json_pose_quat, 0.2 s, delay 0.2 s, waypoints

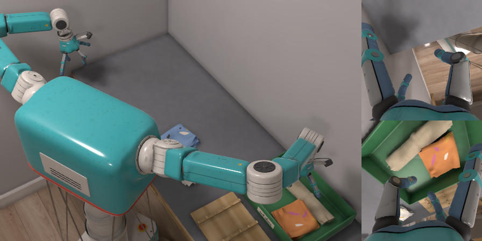R 323 -625 163, -1 1 -100, -96 28 1, 36, tips 0 -22 123, 96 0 109, 0 28 123, -96 0 109. L 386 388 182, 8 -13 -99, 4 -99 13, 69, tips 0 41 123, 97 0 108, 0 -42 123, -96 0 109. Base. Camera -641 -709 1484, 57 32 -76, 51 -86 2
{"right": {"position": [0.323, -0.625, 0.163], "rotation": [0.000, 0.600, -0.800, -0.005], "gripper": 0.036, "thumb": [0.000, -0.022, 0.123], "index": [0.096, 0.000, 0.109], "middle": [0.000, 0.028, 0.123], "ring": [-0.096, 0.000, 0.109]}, "left": {"position": [0.386, 0.388, 0.182], "rotation": [0.064, 0.997, 0.024, 0.037], "gripper": 0.069, "thumb": [0.000, 0.041, 0.123], "index": [0.097, 0.000, 0.108], "middle": [0.000, -0.042, 0.123], "ring": [-0.096, 0.000, 0.109]}, "base": [0.000, 0.000, 0.000]}

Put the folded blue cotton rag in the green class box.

{"right": {"position": [0.335, -0.548, 0.163], "rotation": [-0.004, 0.665, -0.747, -0.004], "gripper": 0.012, "thumb": [0.000, -0.017, 0.120], "index": [0.094, 0.000, 0.111], "middle": [0.000, 0.016, 0.119], "ring": [-0.094, 0.000, 0.111]}, "left": {"position": [0.387, 0.389, 0.182], "rotation": [0.066, 0.997, 0.016, 0.035], "gripper": 0.070, "thumb": [0.000, 0.042, 0.123], "ring": [-0.097, 0.000, 0.108]}, "base": [-0.001, 0.000, 0.001]}
